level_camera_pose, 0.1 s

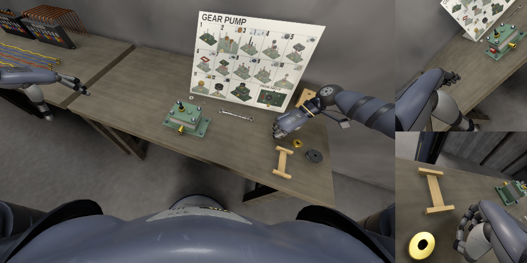R 359 532 300, 0 100 0, -93 0 -37, 2, tips 18 34 106, 18 58 108, 7 44 66, -10 40 58, -21 41 53. L -391 312 291, 0 100 0, -52 0 -86, 96, tips 15 12 123, 21 -106 124, 4 -106 125, -13 -107 122, -28 -104 102. Base. Head 1 58. Camera 1405, 0 85 52, 100 0 0
R590633325500600500407500463002t500500500i500500500m500500500r500500500l500500500 L402578323500600500448500414096t500500500i500500500m500500500r500500500l500500500 B500500500 E500500

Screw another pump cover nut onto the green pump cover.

R590633325500600500407500463000t500506497i501493497m500501497r500501498l500501498
